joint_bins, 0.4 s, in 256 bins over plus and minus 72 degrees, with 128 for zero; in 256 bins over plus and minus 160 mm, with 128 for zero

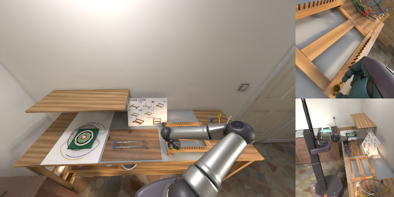R joints 65 72 65 126 76 -82 -29, 383 -125 108, 0 18 -98, 2 -98 -18, 13, tips 15 27 124, 15 67 125, 6 43 74, -10 40 66, -21 39 60. Torso joints 849. Base. Camera 27 136 889, 78 -15 -60, -19 -98 0

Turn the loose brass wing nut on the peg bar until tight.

127 135 123 127 118 127 129 35 128 128 128 128 128 128 128 128 128 128 128 128 128 128 128 128 128 128 128
